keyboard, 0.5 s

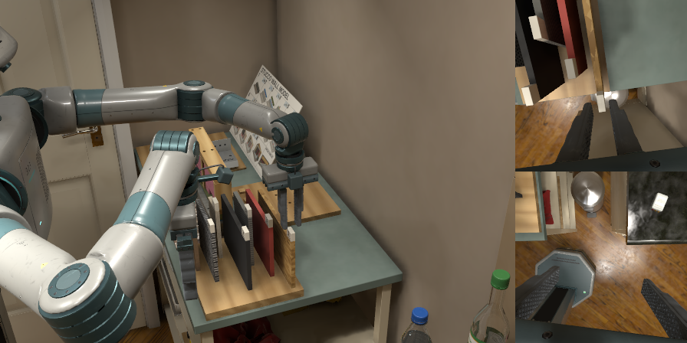R -160 767 943, 0 100 0, 15 0 -99, 128. L 51 914 1301, 0 100 0, 95 0 31, 26. Base. Camera 1146, -2 51 86, 100 4 0

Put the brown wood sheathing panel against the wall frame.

L> a1 f10
